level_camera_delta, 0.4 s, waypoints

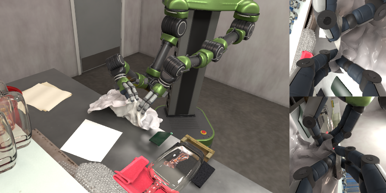R -10 524 775, 46 5 -88, -2 -100 -7, 0, tips 0 -4 145, 12 2 146, -12 2 147. L 30 556 742, -60 57 -56, 13 76 64, 0, tips 0 5 146, 12 -4 147, -12 -5 147. Camera 1403, 4 55 84, 100 -7 0

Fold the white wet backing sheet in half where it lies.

R500500500500500500526t500481501i500521501m500518500 L500500500t500481489i500516492m500514493
